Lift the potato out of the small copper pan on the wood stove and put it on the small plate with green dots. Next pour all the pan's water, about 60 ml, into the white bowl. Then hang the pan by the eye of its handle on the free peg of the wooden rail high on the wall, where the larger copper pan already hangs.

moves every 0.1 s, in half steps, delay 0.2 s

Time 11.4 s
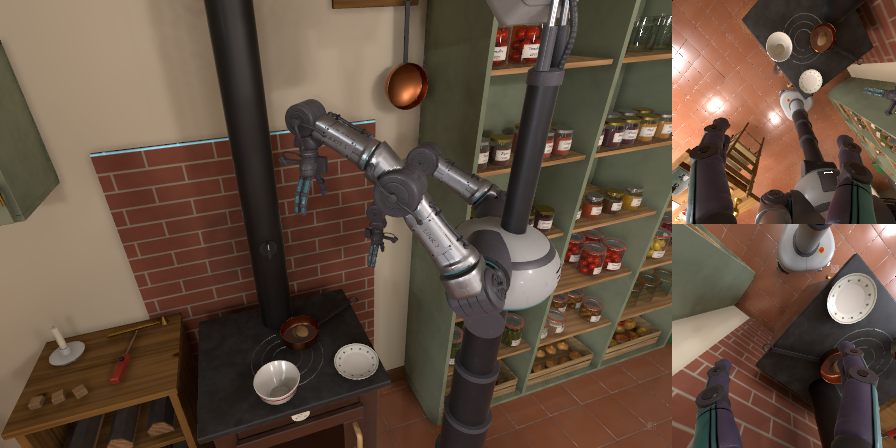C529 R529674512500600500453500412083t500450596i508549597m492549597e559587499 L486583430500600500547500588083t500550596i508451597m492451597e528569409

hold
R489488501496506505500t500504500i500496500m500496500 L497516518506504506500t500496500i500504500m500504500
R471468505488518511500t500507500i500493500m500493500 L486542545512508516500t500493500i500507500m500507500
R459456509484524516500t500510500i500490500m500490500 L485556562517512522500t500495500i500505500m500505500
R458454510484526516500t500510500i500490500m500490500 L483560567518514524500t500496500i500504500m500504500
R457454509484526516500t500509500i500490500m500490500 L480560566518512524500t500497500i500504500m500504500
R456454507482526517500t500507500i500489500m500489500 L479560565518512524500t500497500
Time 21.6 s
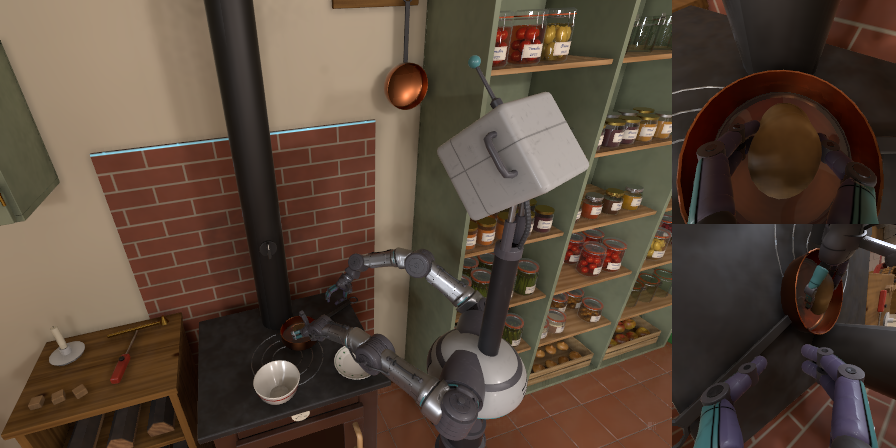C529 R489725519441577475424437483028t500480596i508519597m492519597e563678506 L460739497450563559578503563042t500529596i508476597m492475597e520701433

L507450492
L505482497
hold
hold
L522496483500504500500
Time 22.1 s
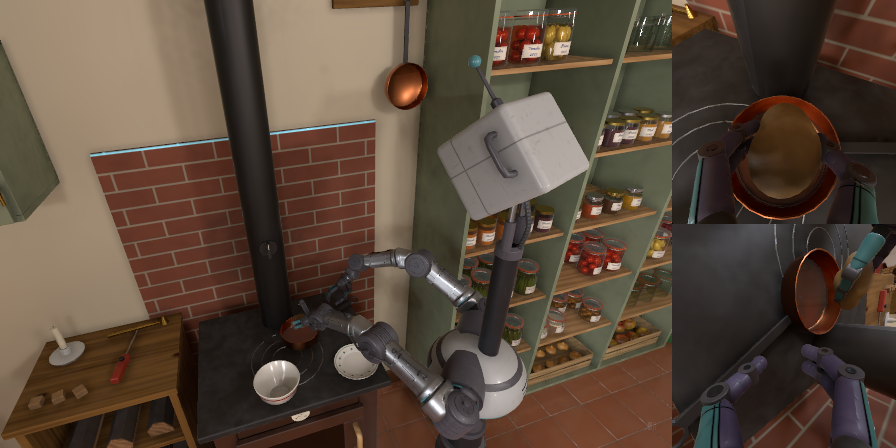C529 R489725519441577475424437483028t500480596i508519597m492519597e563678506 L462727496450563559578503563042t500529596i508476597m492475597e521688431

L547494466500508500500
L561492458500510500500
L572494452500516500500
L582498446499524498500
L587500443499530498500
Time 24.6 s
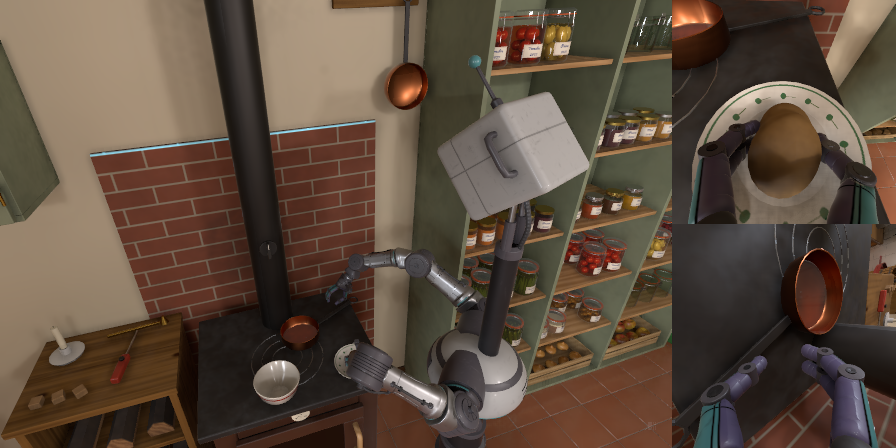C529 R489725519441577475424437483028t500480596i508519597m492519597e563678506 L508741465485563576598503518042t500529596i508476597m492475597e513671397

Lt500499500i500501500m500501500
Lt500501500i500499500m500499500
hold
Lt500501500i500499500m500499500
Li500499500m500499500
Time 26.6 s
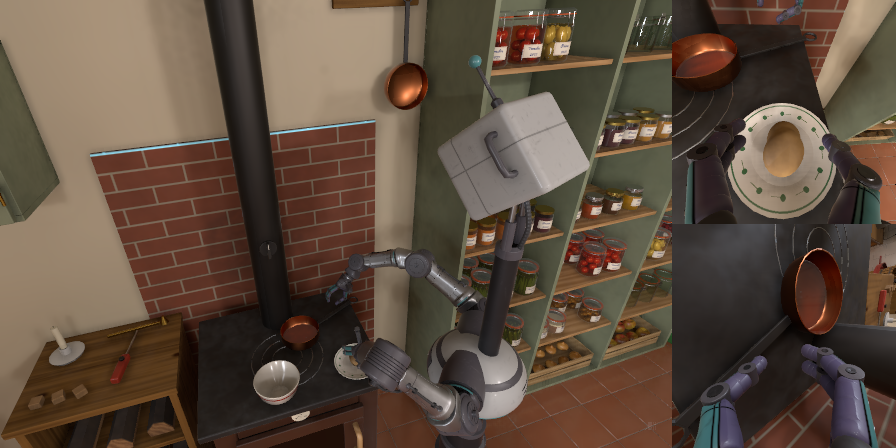C529 R489725519441577475424437483028t500480596i508519597m492519597e563678506 L508726463485563576598503518062t500537596i508464597m492464597e521661390

R489500485 L462458473486508520500t500495500i500504500m500504500
R487500482 L455464466482510524500t500492500i500507500m500507500
R487500482503498501500 L453478467480512525500t500490500i500510500m500510500
R486500483 L452486468481512527500t500492500i500511500m500511500
R485500481 L452492465481510527500t500494500i500504500m500509500
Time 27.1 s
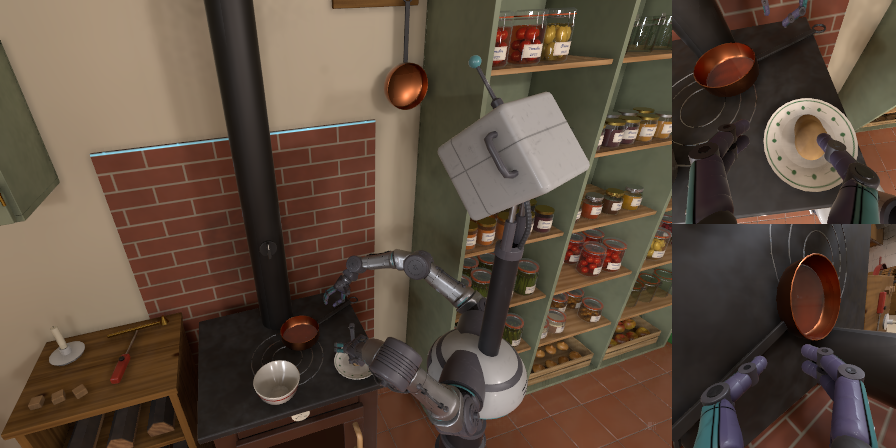C529 R487725516441577475424437483028t500480596i508519597m492519597e562679505 L500720458480569570598518510052t500531596i508469597m492468597e525657387

R485500481 L452496465481510527500t500495500i500505500m500504500
R486502483 L453496467481512527500t500502500i500505499m500505499
R487502482 L453496467481512527500t500494499i500510498m500509498
R487502482 L453498467480510525500t500499500i500501500m500501500
R486502483500498500500 L453502467480510525500t500491498i500504499m500504499
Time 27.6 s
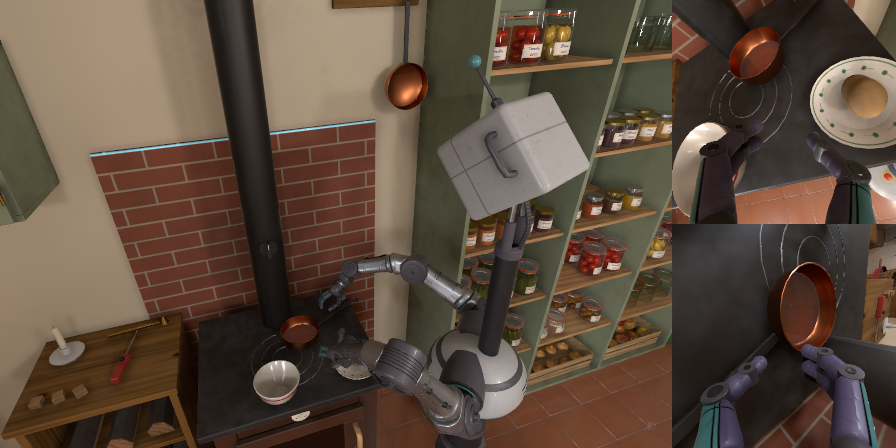C529 R483725511442577476424437482028t500480596i508519597m492519597e559680502 L487718448469574560590543494035t500525596i508479597m492479597e527656385

R485504481 L453504467481510527500t500500501i500497500m500496500
R485504481 L451502466481510527500t500501500i500497500m500497500
R486504483 L452504465481510527500i500497501
R486506483 L453506467481512527500
R487508482 L453508467480512525500t500501500
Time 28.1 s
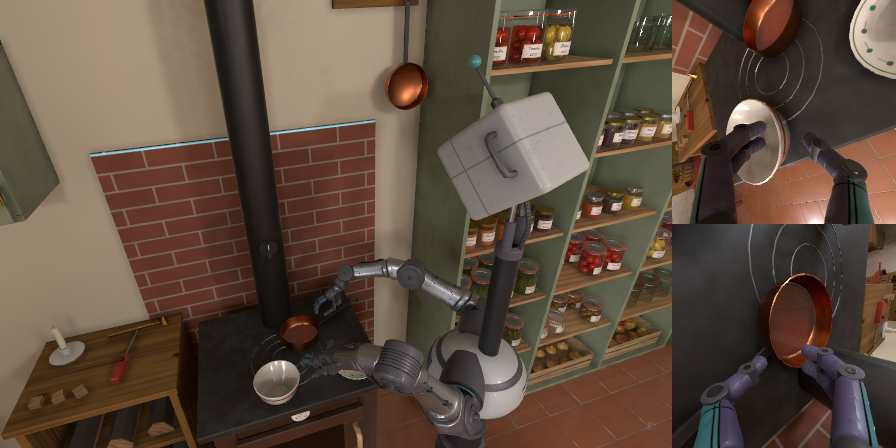C529 R479726506442577475425437481028t500480596i508519597m492519597e556683498 L473719438455574550575561476030t500521596i508480596m492480596e527656385

R487512485501498502500 L457514469482510524500
R489518485 L465516474484508521500
R493512492 L479510484491504512500
hold
hold
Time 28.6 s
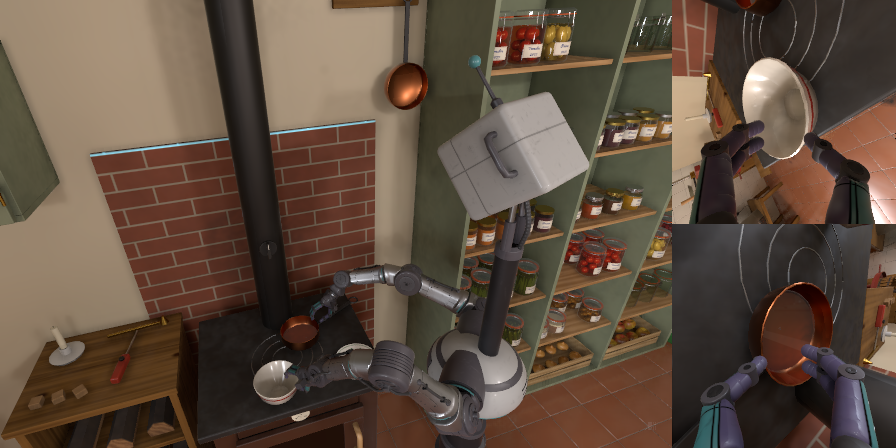C529 R475730502441577475425437480028t500480596i508519597m492519597e553687496 L462722430444571542558570459032t500522596i508479597m492479596e523659386

hold
R500524500502502499500 L499524503
R502546499 L499548505
R500546500 L496548505
R501536502 L498538504
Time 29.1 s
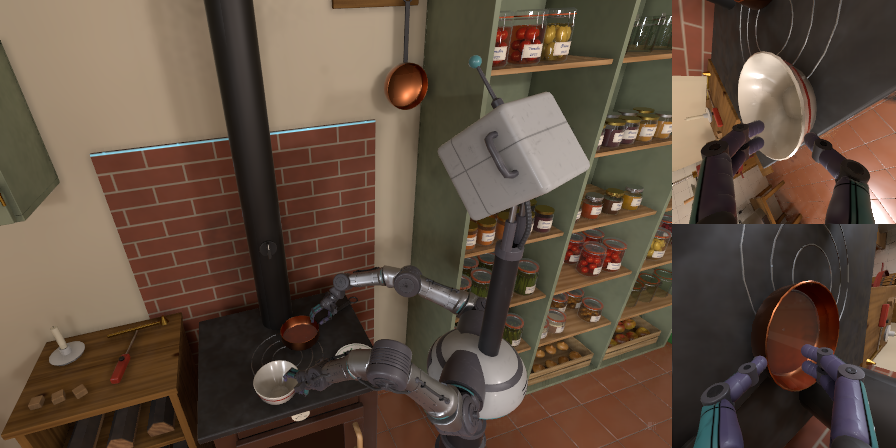C529 R475734502442578476425437480028t500480596i508519597m492519597e552688496 L461726430443571542557571458032t500522596i508479597m492479596e522660388

R501528502 L498530501
R500520500 L498522501
R502510499 L498510501
hold
R500500500
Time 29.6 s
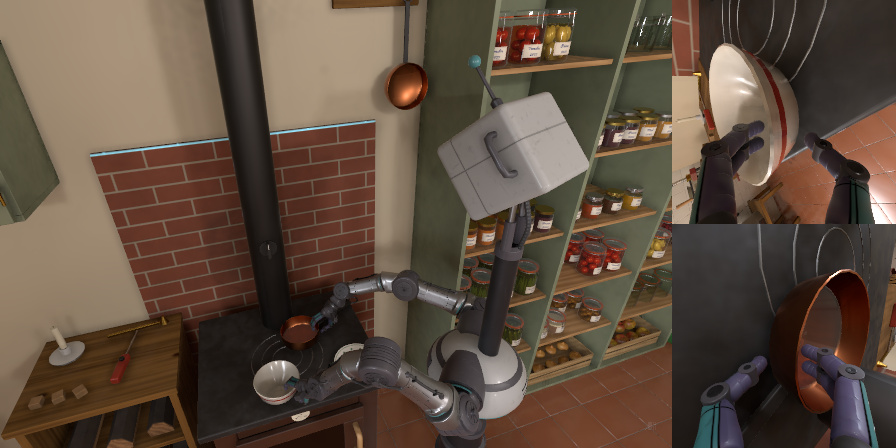C529 R475742502442578476425437480028t500480596i508519597m492519597e551693497 L460735431443571542557571459032t500522596i508479597m492479596e518664394

hold
hold
Rt500501501i500498500m500498500 Lt500499500i500502500m500501500
Rt500504501i500495500m500495500 Lt500495500i500505500m500504500
Rt500504500i500495500m500495500 Li500505500
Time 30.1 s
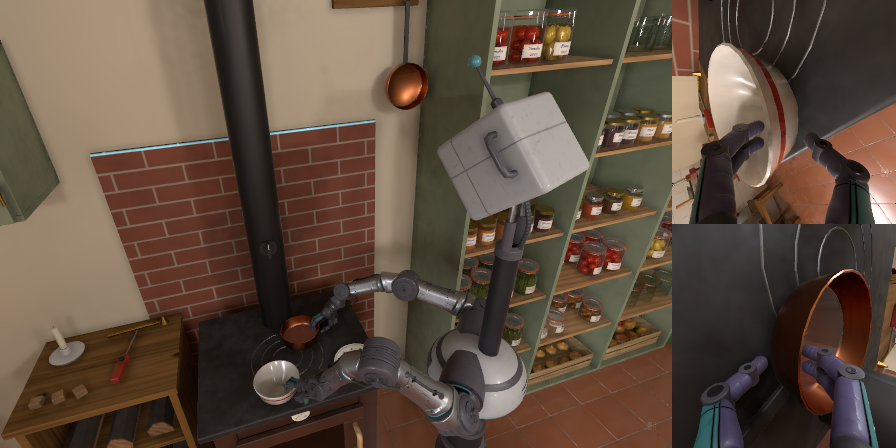C529 R475742502442578476425437480027t500481596i508519597m492519597e551693497 L460735431443571542557571459032t500522596i508479597m492479596e518664394

Rt500505500i500495500m500495500 Lt500495500i500505500m500504500
Rt500506500i500495500m500495500 Lt500495500i500505500m500504500
Rt500505500i500495500m500495500 Lt500496500i500505500m500504500
Rt500505500i500495500m500495500 Lt500496500i500505500m500504500
Rt500505500i500495500m500495500 Lt500496500i500505500m500504500
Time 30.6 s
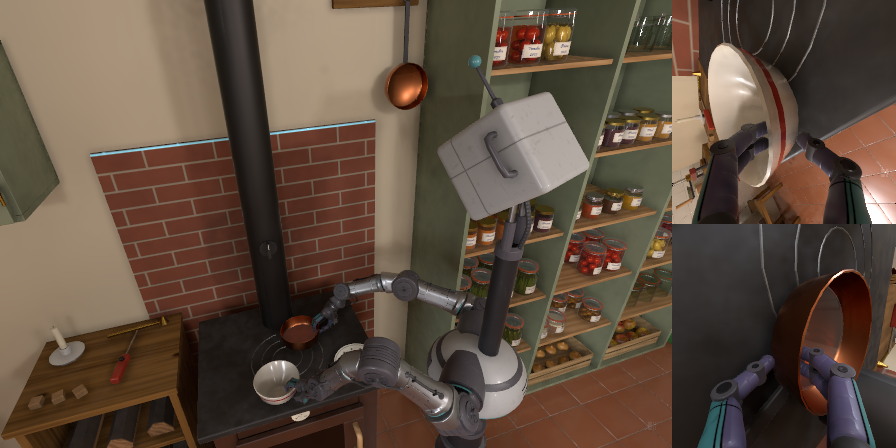C529 R475742502442578476425437480013t500488596i508512597m492512597e551693497 L460735431443571542557571459019t500515596i508486597m492484596e518664394

Rt500505500i500495500m500495500 Lt500496500i500505500m500504500
Ri500495500m500495500 Lt500496500i500505500m500504500
Rt500500499i500494500 Lt500495500i500506500m500504500
Rt500507497i500496498m500495498 Lt500501500i500506500m500504500
Rt500517490i500488493m500488493 Li500501499m500504500
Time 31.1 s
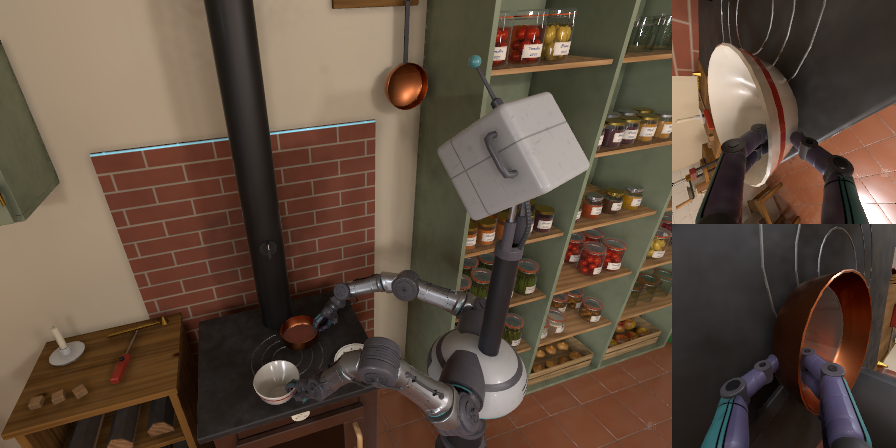C529 R475742502442578476425437480003t500492597i508507597m492507598e551693497 L460735431443571542557571459008t500510596i508493597m492490596e518664394

Rt500525483i500482489m500481489 L501500502m500504500
Rt500525481i500480487m500479487 Lm500505500
Rt500524482 Lt500495498i500506498m500503498
Rt500523483 Lt500488495i500510496m500507496
Rt500522484 Lt500485493i500513495m500510495
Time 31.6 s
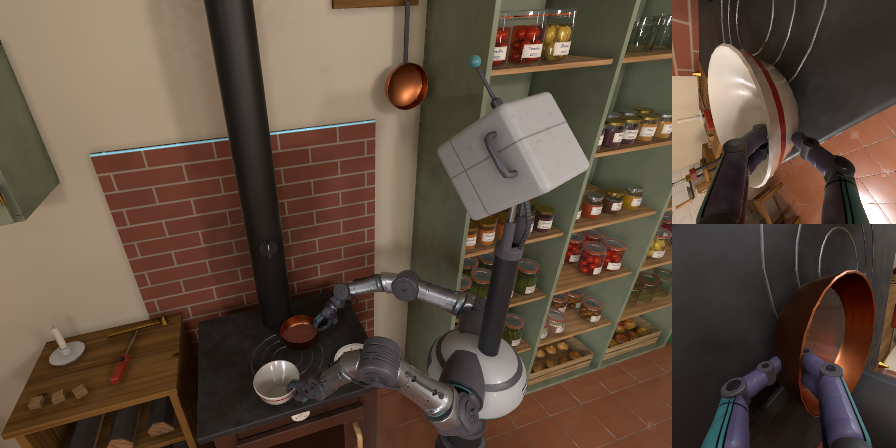C529 R475742502442578476424438480000t500496595i508505597m492505596e551693496 L460735431443571542557571459007t500512596i508493597m492494597e518664394

R500494500 L502496499i500512494m500510495
R502484499501502502500 L500486500i500512494
R502470499504502502500 L500476500i500512494
R502462499512504505500 L502470499
R501458497516508504500i500479486 L501470497t500487493i500514493m500511494
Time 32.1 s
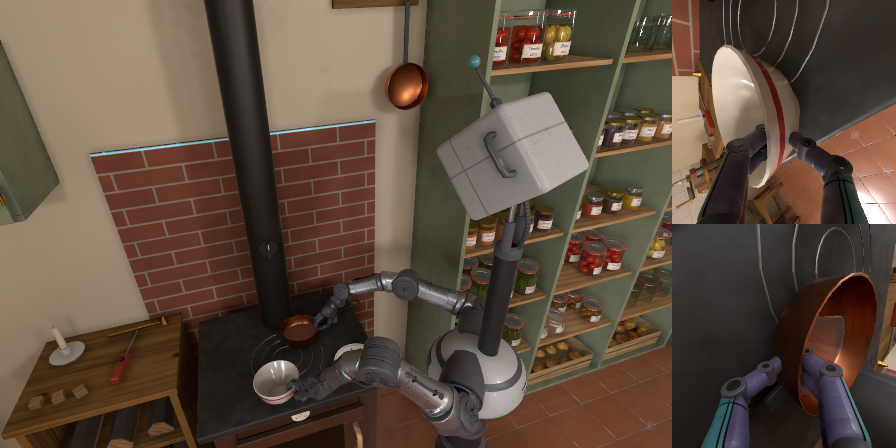C529 R475741502442578477424438480000t500496594i508505597m492505597e551692496 L460733432443571542558570458003t500509595i508495597m492494596e518663394

R502458496517510506500 L502474499t500485492i500516491m500512493
R505464497520510507500 L502478499501500502500t500483491i500517490m500514492
R505472497517508506500 L502484499
R503480498515506505500 L502490499
R502488499t500521485m500480486 Li500517490
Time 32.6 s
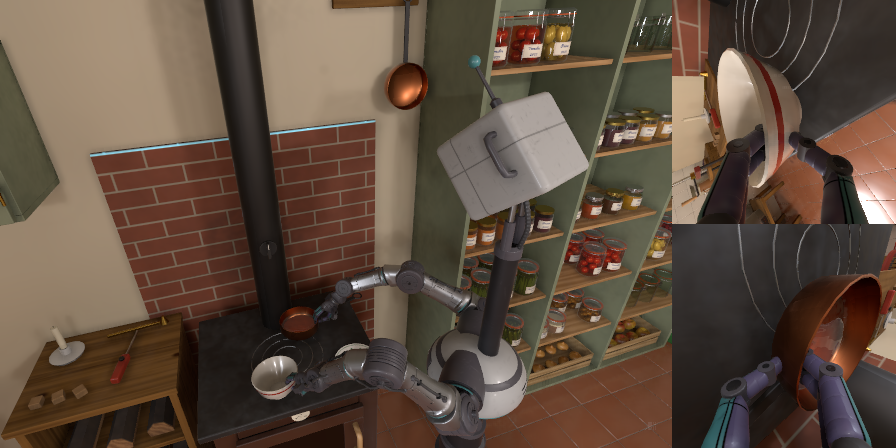C529 R476731501438578494425438476000t500496594i508505597m492505597e553681491 L460727431443571542557570458002t500509595i508495597m492494596e521661390

hold
R501496502501502502500
hold
R502494499
hold
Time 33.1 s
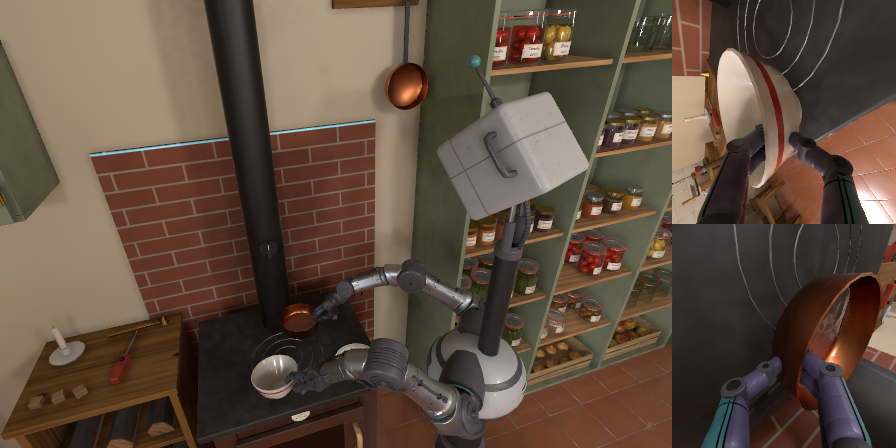C529 R476730501437577499425439475000t500496594i508505596m492505597e554678488 L460726431443571542557570458002t500509595i508495597m492495596e521661390

R502496499 L502496499
R502496499
hold
Rt500521486m500479485
hold
